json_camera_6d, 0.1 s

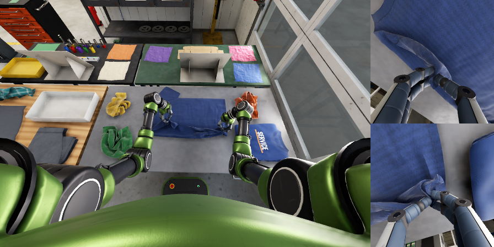R 281 43 946, -1 66 75, 95 25 -21, 0, tips 0 -9 144, 12 5 146, -12 4 146. L -133 -27 944, 0 65 76, 78 -47 41, 0, tips 0 9 145, 12 -5 146, -12 -5 146. Base. Head 0 62. Camera 1723, 0 -47 -88
{"right": {"position": [0.281, 0.043, 0.946], "rotation": [0.324, -0.709, 0.626, 0.946, 0.249, -0.208], "gripper": 0.000, "thumb": [0.000, -0.009, 0.144], "index": [0.012, 0.005, 0.146], "middle": [-0.012, 0.004, 0.146]}, "left": {"position": [-0.133, -0.027, 0.944], "rotation": [-0.624, -0.595, 0.507, 0.782, -0.474, 0.406], "gripper": 0.000, "thumb": [0.000, 0.009, 0.145], "index": [0.012, -0.005, 0.146], "middle": [-0.012, -0.005, 0.146]}, "base": [0.000, 0.000, 0.000], "head": [-0.001, 1.083]}

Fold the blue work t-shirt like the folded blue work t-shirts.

{"right": {"position": [0.281, 0.039, 0.962], "rotation": [0.324, -0.686, 0.651, 0.946, 0.242, -0.217], "gripper": 0.000, "thumb": [0.000, 0.013, 0.131], "index": [0.012, -0.012, 0.137], "middle": [-0.012, -0.014, 0.137]}, "left": {"position": [-0.131, -0.038, 0.978], "rotation": [-0.623, -0.587, 0.517, 0.782, -0.465, 0.414], "gripper": 0.000, "thumb": [0.000, -0.016, 0.131], "index": [0.012, 0.014, 0.137], "middle": [-0.012, 0.015, 0.136]}, "base": [0.000, 0.000, 0.000], "head": [0.002, 1.083]}
